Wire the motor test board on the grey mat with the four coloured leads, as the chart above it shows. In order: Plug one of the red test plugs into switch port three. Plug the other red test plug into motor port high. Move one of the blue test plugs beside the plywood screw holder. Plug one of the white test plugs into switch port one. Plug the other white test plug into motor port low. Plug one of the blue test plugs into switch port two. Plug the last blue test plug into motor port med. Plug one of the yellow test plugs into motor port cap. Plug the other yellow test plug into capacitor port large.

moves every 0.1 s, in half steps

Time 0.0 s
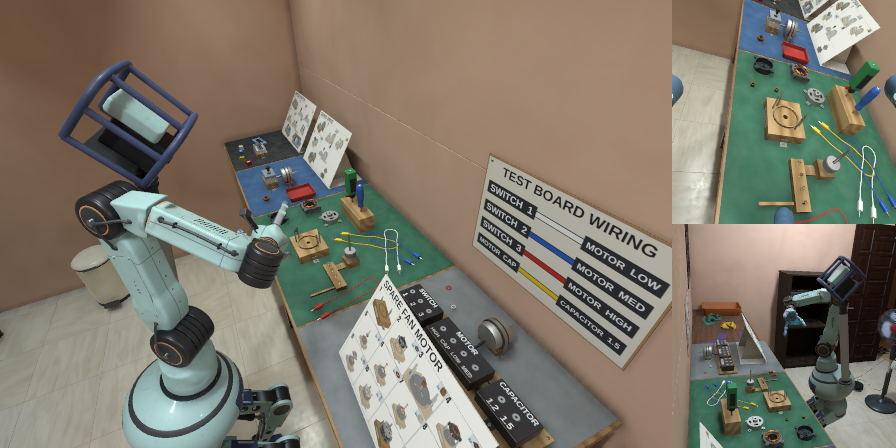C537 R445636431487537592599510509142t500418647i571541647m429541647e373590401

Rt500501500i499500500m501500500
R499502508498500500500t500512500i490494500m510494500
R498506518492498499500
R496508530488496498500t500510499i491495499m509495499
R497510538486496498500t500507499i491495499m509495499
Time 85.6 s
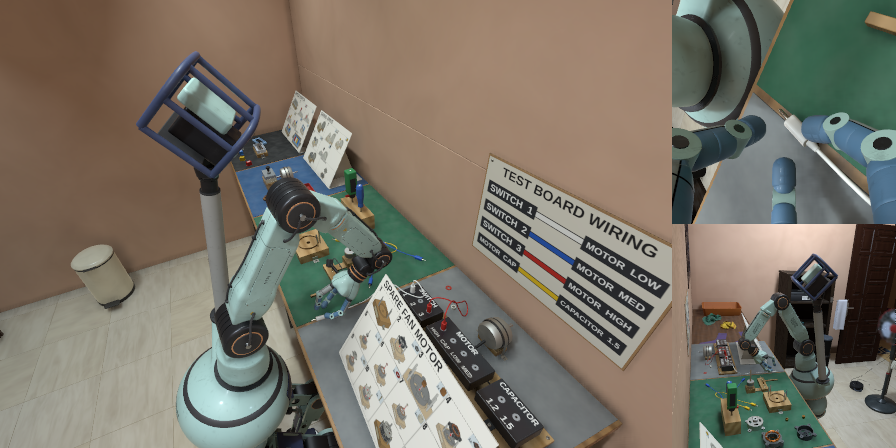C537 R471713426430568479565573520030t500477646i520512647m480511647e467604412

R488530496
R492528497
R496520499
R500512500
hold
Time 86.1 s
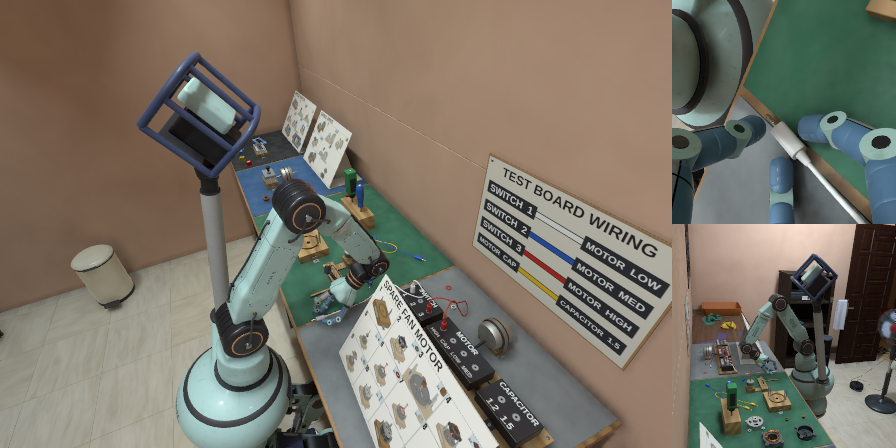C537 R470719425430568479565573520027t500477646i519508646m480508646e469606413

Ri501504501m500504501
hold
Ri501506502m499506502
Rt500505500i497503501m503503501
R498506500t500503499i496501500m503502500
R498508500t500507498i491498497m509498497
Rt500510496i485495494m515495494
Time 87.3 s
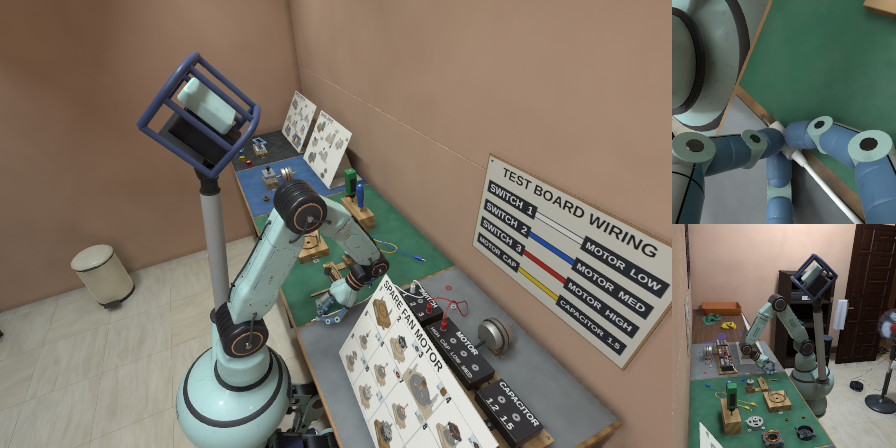C537 R469720425430568479565573520006t500491641i511503643m488503643e470606413

Ri489498495m512498495
hold
R498498500
R498492500
R500488500
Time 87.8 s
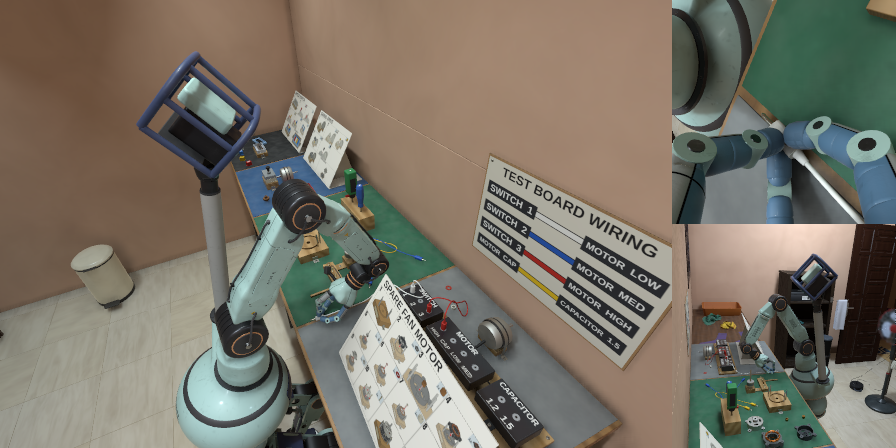C537 R469719425430568479565573520005t500491642i511502643m488503643e469606413

R500486500t500501499
R500484500i490498495
R500478500
R500470500t500501500
R500464500
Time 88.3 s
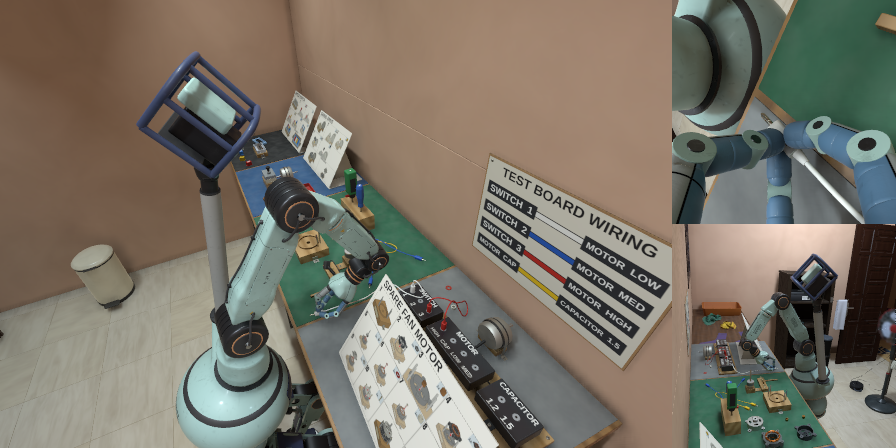C537 R469713425430569479565573520005t500492641i511502643m488503643e466603411

R500462500
R500464500
R500478500
hold
R500500500
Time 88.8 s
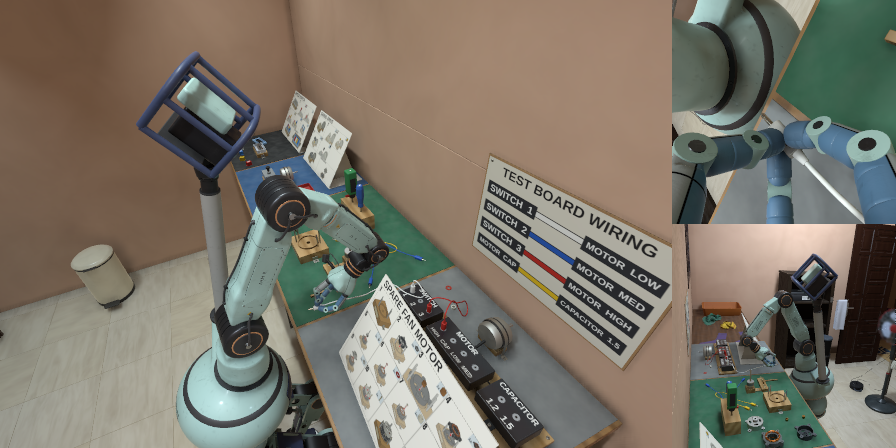C537 R469707425430569479565573520005t500492641i511502643m488503643e462600409

hold
R504496501498500500500
R524476505491506493500
R545452512482514483500
R564430517473520476500
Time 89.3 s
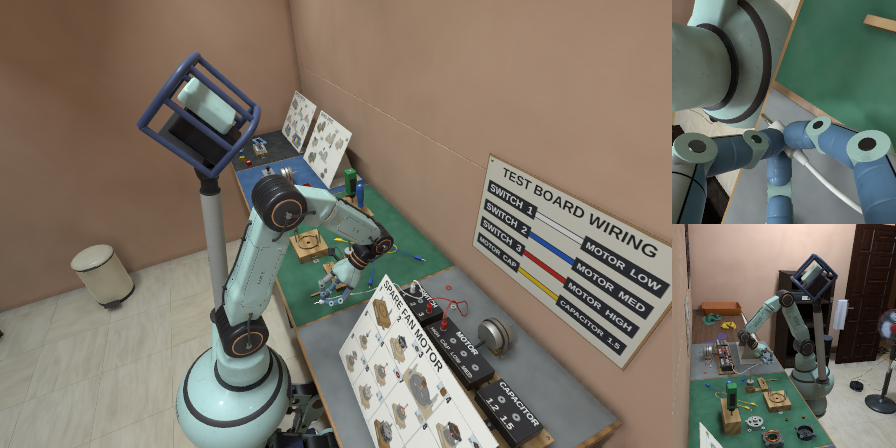C537 R476699427435572477572568509005t500492641i511502643m488503643e460599408

R580416521467522471500
R588410522466524467500
R588410518464526467500
R589412510462528465500
R590418504463528463500
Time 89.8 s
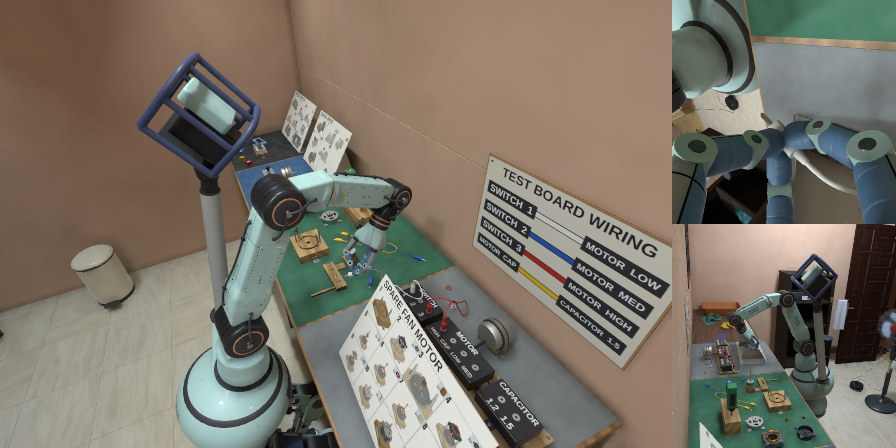C537 R501675431452581465587539470005t500492641i511502643m488503643e459599409

R588430493465528461500
R587442481465528461500
R589456467467528459500
R591468454469528458500
R593480438472530456500
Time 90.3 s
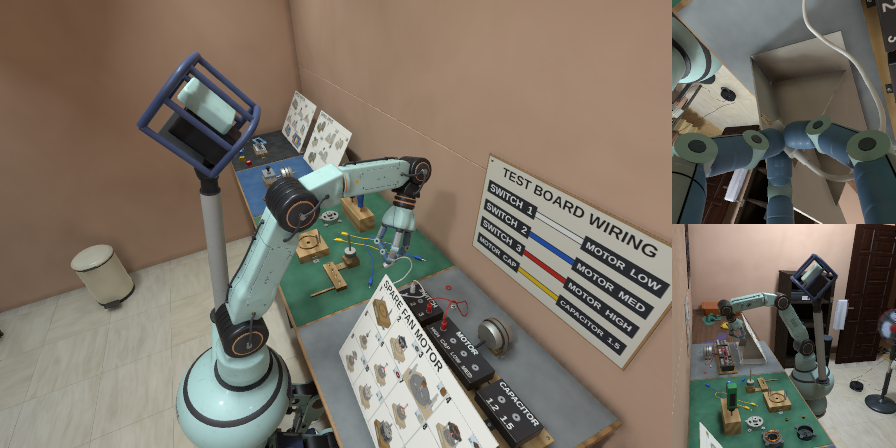C537 R526662422472583451581493441005t500492641i511502643m489503643e466603412

R595494426474530454500
R594508418476530454500m510498495
R592518413478530455500
R588532411482530455500
R583546410484530455500i489499496
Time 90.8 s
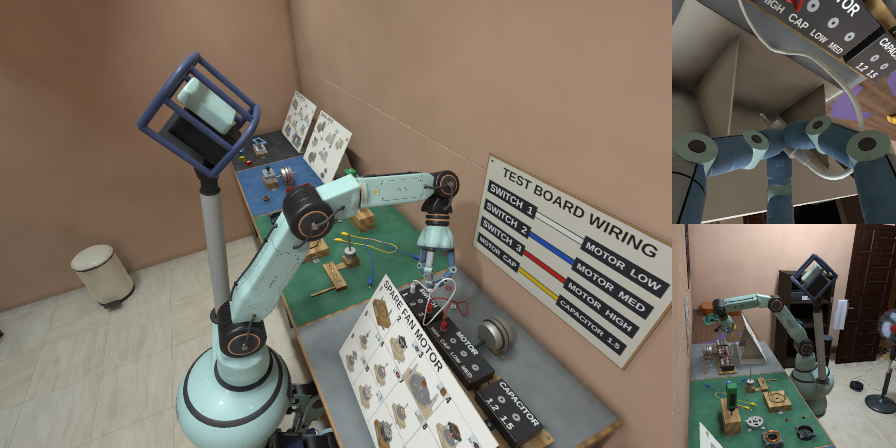C537 R551666399489580441548453426005t500492641i511502643m488503643e475608409

R576560413481528457500
R569576422481526457500t500503499i488498495m512497494
R557596437483526459500i488497494m513497494
R542608455485524462500
R525596477488518470500i487497494
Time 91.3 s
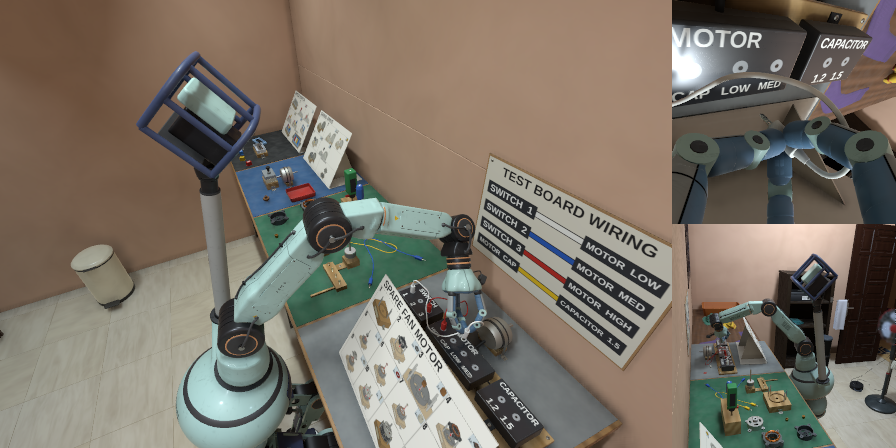C537 R566689382500572431508431428004t500493642i511502643m489503644e485616407

R510574497493512479500t500503499m513496493
R501542504
R500514502499500496500m514496493
Rt500503499
hold
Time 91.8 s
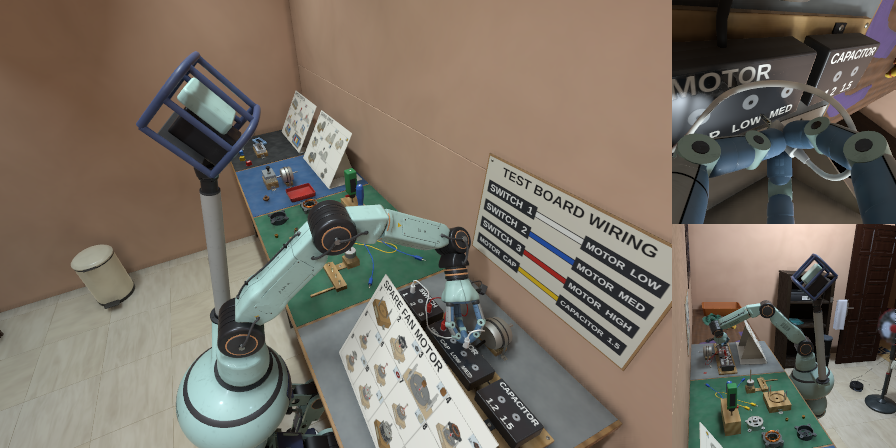C537 R567696382503570429501429430003t500493642i511502644m489503644e487619408

Rt500504499
Ri486496493
R507492507t500504498m515495492
R521476521t500504498
R537462537i485496493
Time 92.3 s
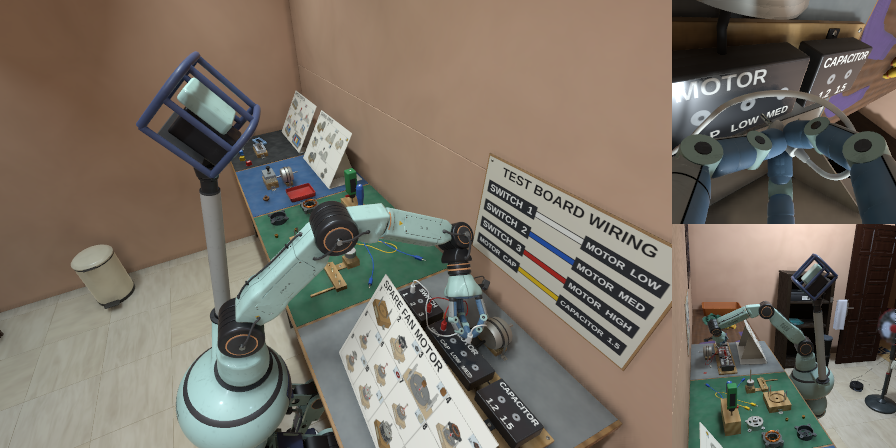C537 R570693385503570429501429430003t500494643i511502644m489503645e488620409

R546452546
R537464537t500505498
R513488512i485496492m516494492
R486516484
R465538463
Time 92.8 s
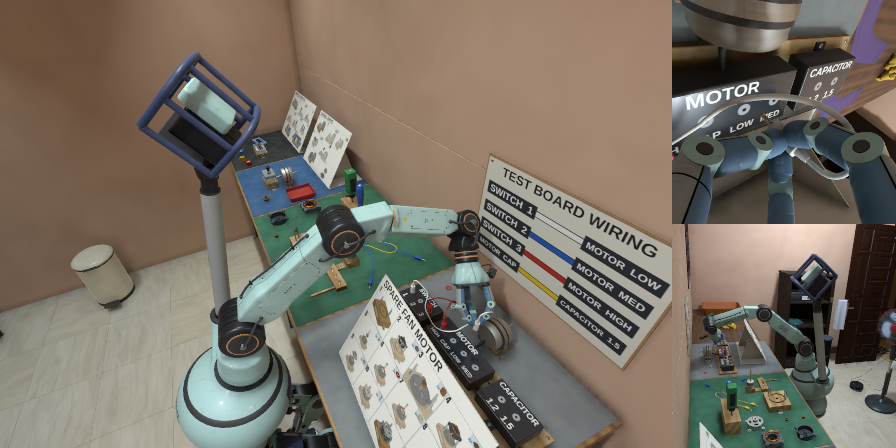C537 R574690388503570429501429430003t500494643i510502645m489503646e492624411

R457544458t500505497i484495491m516494491
R462536465
R477522479
hold
R498502498
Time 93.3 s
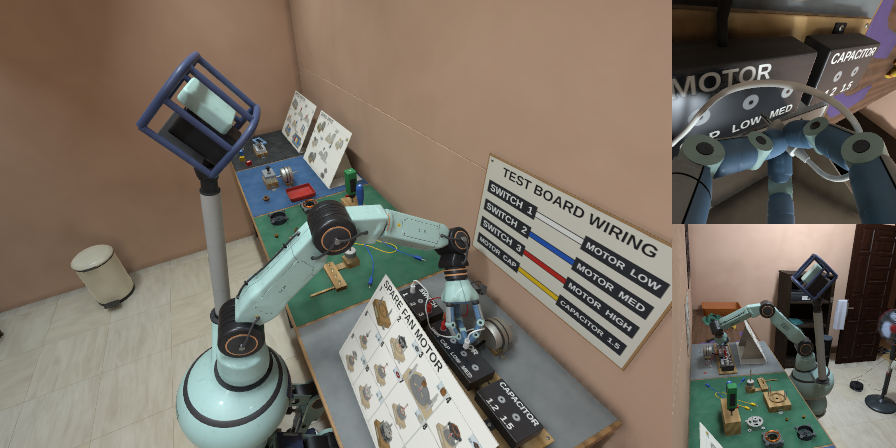C537 R567697382503570429501429430002t500494643i510502645m489503646e487619408

hold
hold
R501508504503502496500
R501516508507502493500
R500516502505500495500
R497512496
